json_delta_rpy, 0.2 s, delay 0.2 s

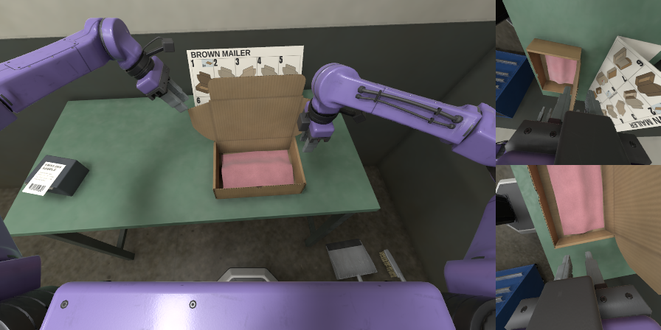R 494 -171 1022, 6 2 -100, 100 7 6, 28. L 593 190 1085, 4 -50 -87, 100 7 0, 30. Base. Head 0 58. Camera 118 0 1513, 52 0 -85, 0 -100 0

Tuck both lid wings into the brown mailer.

{"right": {"position": {"x": 34.3, "y": -13.3, "z": 23.1}, "rotation": {"roll": 0.3, "pitch": 0.5, "yaw": 0.0}, "grip": 0.32}}
